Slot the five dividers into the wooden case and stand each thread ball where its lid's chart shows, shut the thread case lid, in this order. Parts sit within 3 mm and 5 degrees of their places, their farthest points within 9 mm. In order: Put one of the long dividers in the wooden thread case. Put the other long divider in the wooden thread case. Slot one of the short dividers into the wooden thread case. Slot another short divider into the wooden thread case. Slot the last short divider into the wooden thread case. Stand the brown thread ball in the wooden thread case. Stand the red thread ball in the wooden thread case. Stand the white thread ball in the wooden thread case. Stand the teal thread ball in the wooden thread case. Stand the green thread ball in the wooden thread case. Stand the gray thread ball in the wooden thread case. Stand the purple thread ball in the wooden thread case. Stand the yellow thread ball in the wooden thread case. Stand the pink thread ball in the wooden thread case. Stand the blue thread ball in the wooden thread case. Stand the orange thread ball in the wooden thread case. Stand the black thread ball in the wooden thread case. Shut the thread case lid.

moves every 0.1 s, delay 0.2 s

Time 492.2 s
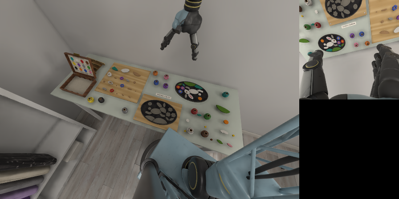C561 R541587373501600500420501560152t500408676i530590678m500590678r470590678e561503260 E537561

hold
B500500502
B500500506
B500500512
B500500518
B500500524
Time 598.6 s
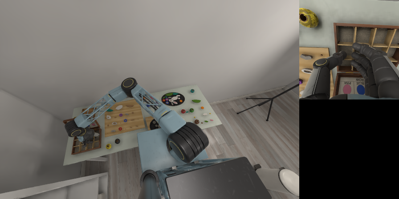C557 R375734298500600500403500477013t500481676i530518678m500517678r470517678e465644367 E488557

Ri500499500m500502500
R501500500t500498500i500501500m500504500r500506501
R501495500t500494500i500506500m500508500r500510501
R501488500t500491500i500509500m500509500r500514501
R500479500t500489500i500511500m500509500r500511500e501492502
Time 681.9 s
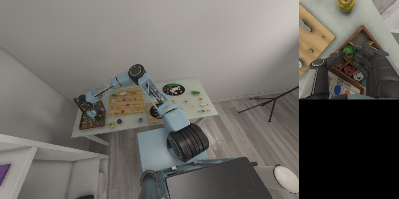C557 R376732349500600500437500422032t500473676i530520677m500528679r470520677e480624379 E488557

R509484500t500497500i500504500m500503500r500504500e509490505
R519485499t500493499i500509500m500505499r500509500e517490509
R533488499t500494500i500509501r500510501e528488514
R544491498i500507501m500502499e534487516
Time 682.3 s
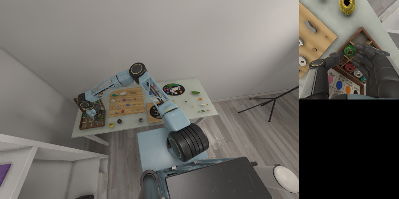C557 R378727349500600500437500422036t500471676i530523677m500530679r470523677e482622380 E488557

R551493498e539488517
R555496497i500502500r500502500e544488517
R557498497e544490515
R557498498e545488513
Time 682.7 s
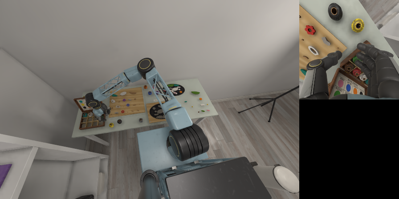C557 R396724348499600500437500422043t500466676i530531678m500533678r470532678e495617386 E488557

R556498497e544490511
R556499497e544491509
R556498497e544490507
R557498497e545489505
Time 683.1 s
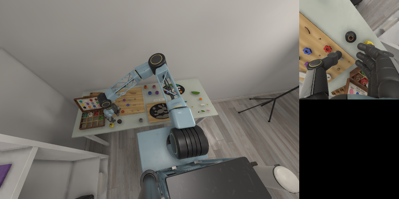C557 R419724346499600500437499422044t500466676i530532678m500533678r470532678e514613392 E488557

R556499497e545490503
R556499497e548491502
R555499497e548491500
R556499497500501499500e549490498
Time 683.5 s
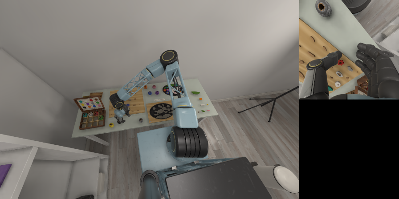C557 R442723345499600500437500422044t500466676i530532678m500533678r470532678e534608394 E488557

R555501497e548491496
R552501497e546491494
R545501498e541492493
R537502498e533495493
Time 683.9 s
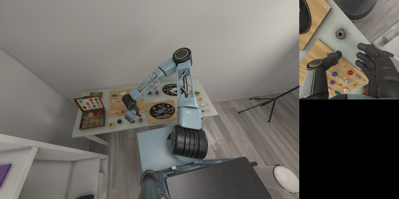C557 R467723343499600500437500423044t500466676i530532678m500533678r470532678e559603393 E488557

R524504499
R513505500
R505504500
hold
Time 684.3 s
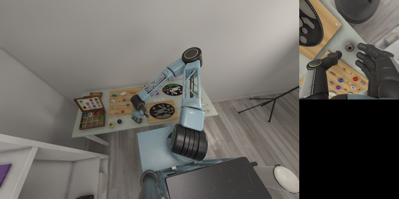C557 R478724343499600500437500422044t500466676i530532678m500533678r470532678e569602391 E488557

hold
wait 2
R499505499
R498512499
R497519498e492519504
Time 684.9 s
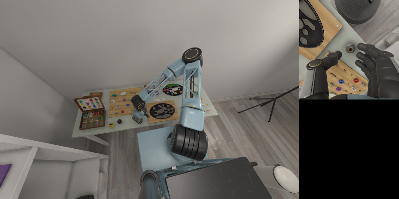C557 R479724343500600500437500423044t500466676i530532678m500533678r470532678e570602391 E488557

R497523498e494522505
R498520499e493519503
R499515500e495512502
R500507500e499505501
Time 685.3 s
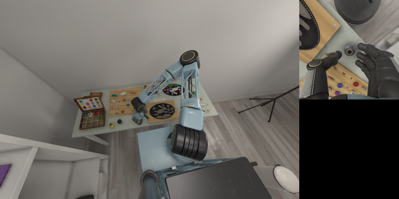C557 R478731342500600500437500423044t500466676i530532678m500533678r470532678e567609392 E488557

Re500502500
hold
hold
Rt500502500i500499500m500498500r500498500
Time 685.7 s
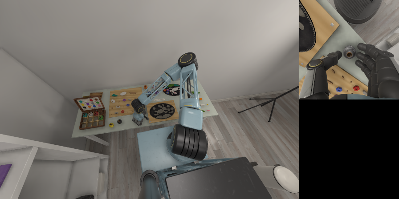C557 R477735342500600500437500422044t500466676i530532678m500533678r470532678e566612393 E488557

Rt500506500i500495500m500495500r500495500
Rt500509500i500492500m500491500r500491500
Rt500511500i500489500m500489500r500489500
Rt500502500i500499500m500499500r500499500
Rt500503499i500501500m500499499r500501500
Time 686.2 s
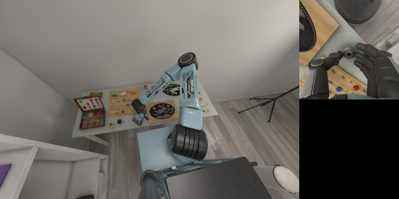C557 R477735342500600500437500422033t500471676i530527678m500527678r470526678e566612393 E488557

Rm500498498r500502499
Rt500506498i500498499m500494498r500497499
Rm500494499
hold
Ri500499500
R500499500
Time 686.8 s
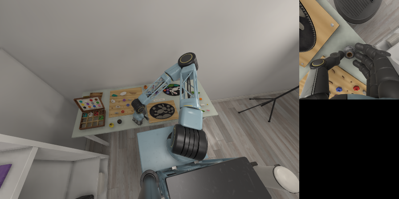C557 R477735342500600500437500422031t500473676i530524677m500528678r470523677e566612393 E488557

R499494500
R496486500
R486479501e491486500
R475475503e482485501
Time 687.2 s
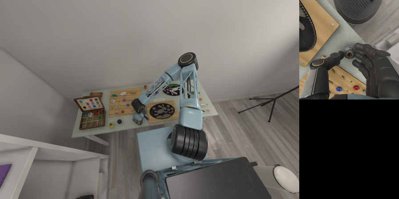C557 R477734342500600500437500423031t500474676i530523677m500528679r470522677e566610393 E488557

R463475505e471487502
R454476506e464489503
R448479506e459494503
R446482505e456497502
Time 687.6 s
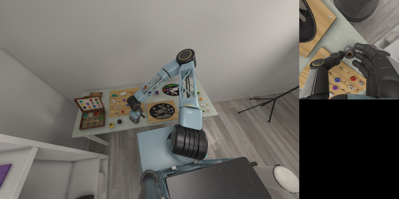C557 R468725343500600500437500423031t500474676i530523677m500528679r470522677e559605393 E488557

R445485504e455499501
R444488503e453501499
R444492502e453504498
R444494501e452507496
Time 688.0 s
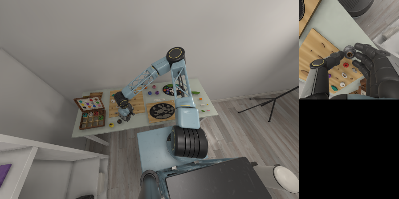C557 R446717345500600500437500423031t500474676i530523677m500528679r470522677e541603394 E488557

R444497500e452507494
R444500500e452509492
R444503499e453512491
R444504499e453513489
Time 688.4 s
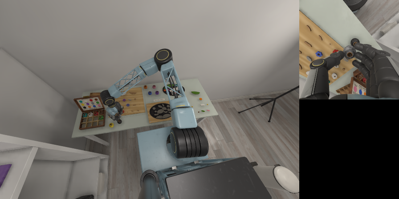C557 R420715346501600500437500423031t500474676i530523677m500528679r470522677e516606392 E488557

R444505499e454514487
R444506499e455515485
R444507500e456513483
R444506501e454514480
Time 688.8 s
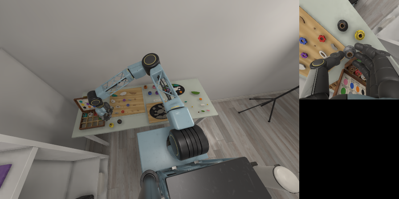C557 R397717346501600500437500423031t500474676i530523677m500528679r470522677e496613386 E488557

R445508501e457516479
R448509501e460514478
R457512502e466515480
R468514502
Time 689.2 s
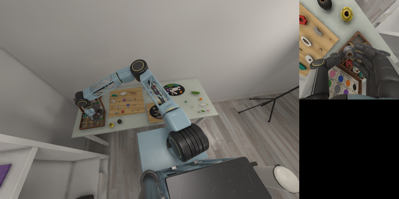C557 R377719346501600499437500423031t500474676i530523677m500528679r470522677e482617380 E488557

R482515502
R492513501t500504499m500493498
R499507501
R500502501
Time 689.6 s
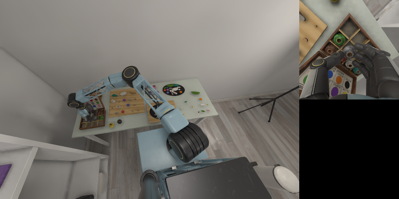C557 R362725347501600500437501423031t500474676i530523677m500528679r470522677e470624372 E488557

hold
hold
R501504499
R501508499
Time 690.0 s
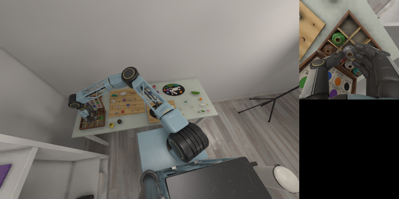C557 R362727347500600500437500423031t500474676i530523677m500528678r470522677e470624372 E488557

R501513500
R500514500
R500513500e499511499
R500509500
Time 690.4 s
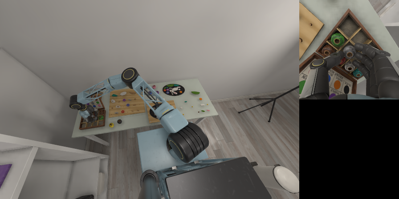C557 R362731347500600500437500423031t500474676i530523677m500528678r470522677e469626372 E488557

R501505500
hold
hold
hold
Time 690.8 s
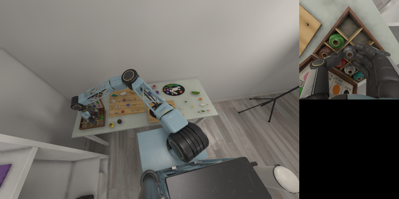C557 R362734347500600500437500423031t500474676i530523677m500528678r470522677e469628372 E488557

R500500501t500502500m500496499
R500499501t500499500m500499500
Ri500501500m500501500r500501500
R501497500
R501492500t500499500i500502500m500501500r500502500
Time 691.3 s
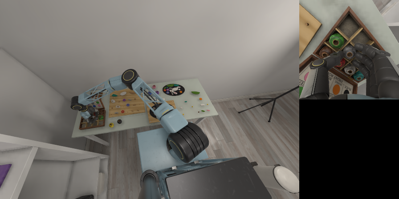C557 R362733347500600500437500423033t500473676i530523677m500529679r470522677e469628372 E488557

R502486501i500502500m500501500r500502500
R509483505t500494500i500506500m500505500r500507500
R520483510t500493500i500507501r500508501e520490514
R533486517m500503500e533489521
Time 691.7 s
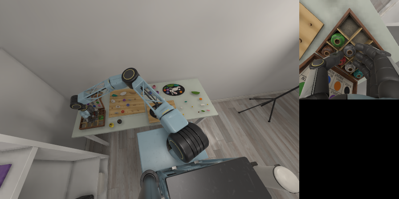C557 R363730347500600500437500423034t500472676i530525677m500530679r470524677e470626372 E488557

R542490523m500500499e540489524
R548493526r500502500e546489525
R551495527i500501500e549490524
R552497528e551491522
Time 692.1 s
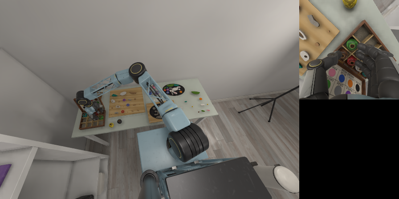C557 R377724354500600501437500423044t500466676i530531678m500533678r470531678e481621380 E488557

R552499528e551490519
R552499528e549492516
R552499527e551491514
R552499527e552493512
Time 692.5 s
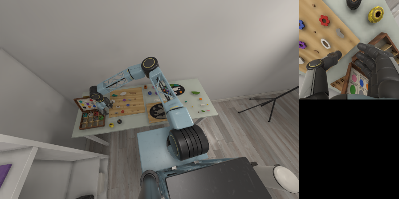C557 R401723367499600500437500423044t500465676i530532678m500533678r470532678e508616390 E488557

R551499527e549493509
R551500527e551493507
R551499527e552493505
R552499528e550491502
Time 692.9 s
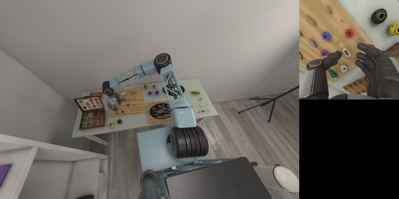C557 R419723377500600500437500422044t500465676i530532678m500533678r470532678e524614394 E488557

R552499528e550491500
R552499527e550493498
R551499527e549492496
R551499527e548494494
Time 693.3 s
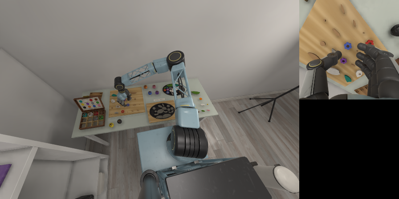C557 R441723388500600500437500422044t500465676i530532678m500533678r470532678e545610395 E488557

R551498527e548494492
R552498527e548493490
R552499527e544495489
R551499527e544494487
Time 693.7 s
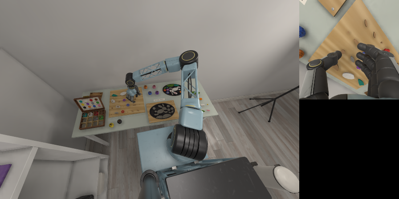C557 R462722399500600500437500422044t500465676i530532678m500533678r470532678e566608393 E488557

R551499527e542495486
R552498527e539494485
R552498528e538495484
R551499528e535497484
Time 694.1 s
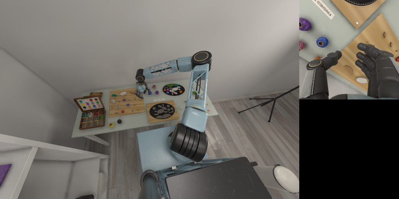C557 R483722410500600500437500422044t500465676i530532678m500533678r470532678e584606387 E488557

R551499527e535499483
R551499527e532498483
R549501526e528498484
R542502523e524500486
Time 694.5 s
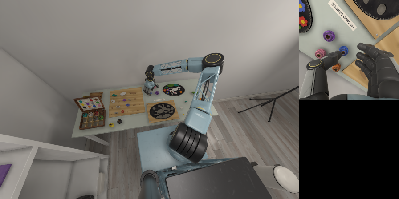C557 R507721422500600500437500422044t500465676i530532678m500533678r470532678e603604379 E488557

R534504519e518505490
R523507512e511505494
R512509507
R504506502
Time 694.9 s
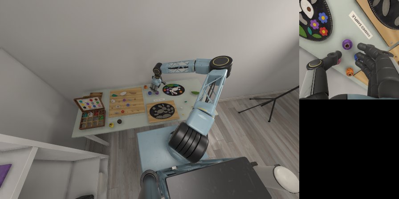C557 R522723430500600499437500423044t500465676i530532678m500533678r470532678e611606374 E488557

hold
hold
hold
hold
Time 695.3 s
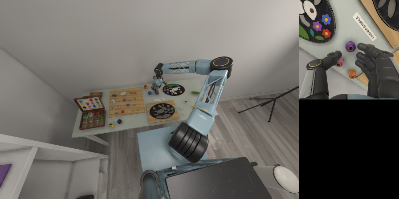C557 R523724431500600500437500422044t500465676i530532678m500533678r470532678e611606374 E488557

hold
hold
R499500500
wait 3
R500506498
R500512497
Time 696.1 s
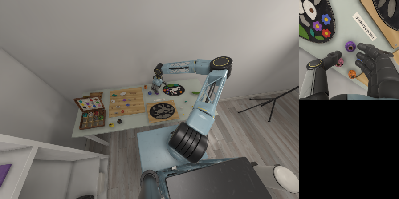C557 R523724431500600500437500423044t500465676i530532678m500533678r470532678e611606374 E488557

R499520496
R499523497e499515503
R499521497e502516501
R500514499e502511500
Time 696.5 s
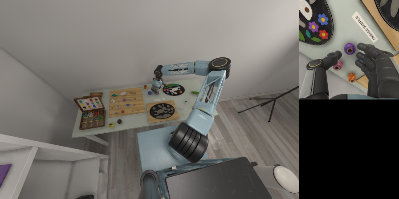C557 R523730430500600500437500423044t500465676i530532678m500533678r470532678e610608375 E488557

R500507500e499503501
hold
R500500500
hold
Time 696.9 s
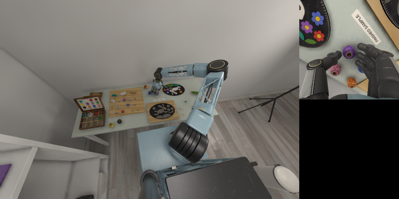C557 R523735429500600500437500422044t500465676i530532678m500533678r470532678e610613376 E488557

Rt500502500i500498500m500499500r500498500
Rt500506500i500494500m500495500r500495500
Rt500509500i500491500m500492500r500491500
Rt500511500i500489500m500490500r500490500
Rt500505500i500495500m500490500r500495500
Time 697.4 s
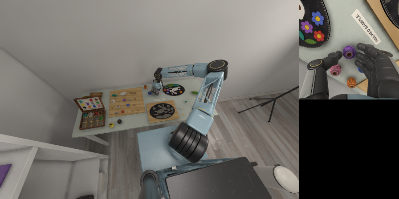C557 R523736429500600500437500422038t500468676i530529678m500530678r470529678e610613376 E488557

Rt500500499i500495500m500501500r500495500
Rt500504499i500499500m500498499r500499500
Rt500508497i500498499m500497498r500499499
Rt500507498
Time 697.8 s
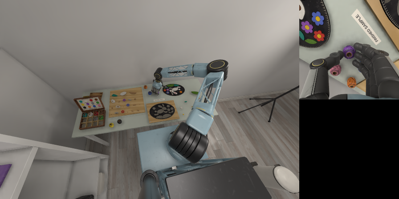C557 R523736429500600500437500422032t500472676i530520678m500527679r470521678e610613376 E488557

Rm500495498r500499499
Rm500494499
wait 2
R498493499
R496485498
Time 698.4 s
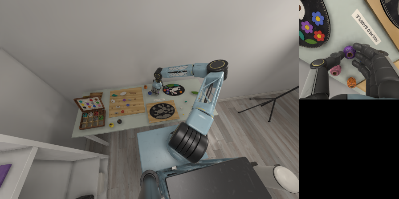C557 R523736429500600500437500422030t500474676i530519677m500528678r470520677e610613376 E488557

R487477493e497486500
R476473488e492486503
R464473482500499500500e485486507
R456475479e479485510
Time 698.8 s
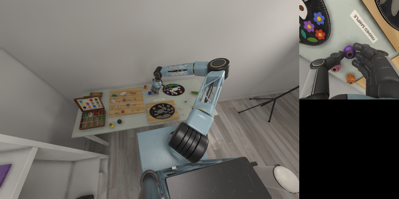C557 R519729427500600500437500423030t500475676i530519677m500528679r470520677e608608376 E488557

R451481475e473488513
R449485475e468492515
R448490474e465496516
R448494474e464499516
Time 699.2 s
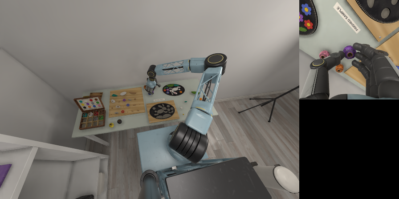C557 R504720420500600500437500422030t500475676i530519677m500528679r470520677e601603379 E488557

R447496474e461501516
R447498474e457504516
R447500474t500504499m500493498e458503514
R448500474e455505513
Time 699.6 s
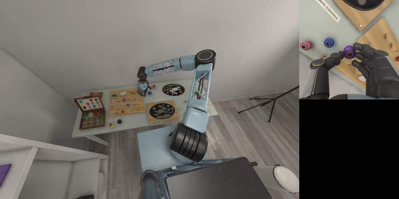C557 R482717410500600500437501422030t500475676i530519677m500528679r470520677e586602386 E488557

R448501474e453507512
R447501475e452505510
R447502475e451506508
R448501474e451507506
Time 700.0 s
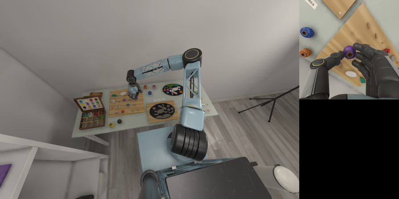C557 R460717399501600500437501422030t500474676i530519677m500528679r470520677e567604392 E488557

R448500474e451508504
R448501474e451508502
R447501473e448506499
R447500474e448506497
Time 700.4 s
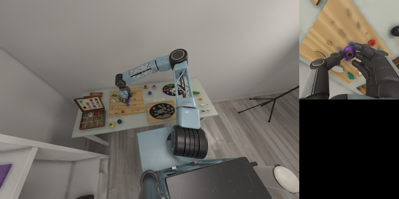C557 R439718389501600500437501422030t500474676i530519677m500528679r470520677e546607395 E488557

R448499474e449507495
R448500474e450508493
R448500474e448507490
R448500474e449509488
